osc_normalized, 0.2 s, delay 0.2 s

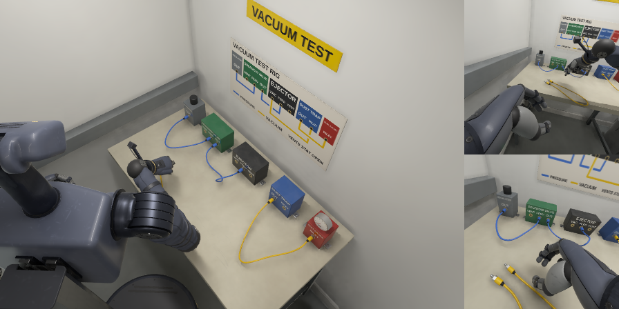R 507 -107 104, 34 22 -91, 52 -85 -1, 26, tips 15 26 124, 24 68 125, 6 67 125, -10 40 66, -22 39 60. L 351 232 131, -18 -72 -67, -93 35 -13, 26, tips 15 -26 124, 24 -67 125, 6 -67 125, -10 -40 66, -22 -39 60. Base. Camera -290 -429 1246, 61 1 -79, 3 -100 1

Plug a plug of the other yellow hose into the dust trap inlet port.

[0.083, 0.078, -0.056, -0.044, 0.001, -0.207, 0.44, 0.000, 0.000, 0.000, 0.000, 0.000, 0.000, 0.000, 0.000, 0.000, 0.000, 0.000, 0.000, 0.000, 0.000, 0.000, 0.000, 0.000, 0.000, 0.000, 0.000, 0.000, 0.46, 0.000, 0.000, 0.000, 0.000, 0.000, 0.000, 0.000, 0.000, 0.000, 0.000, 0.000, 0.000, 0.000, 0.000, 0.000, 0.000, 0.000, 0.000]
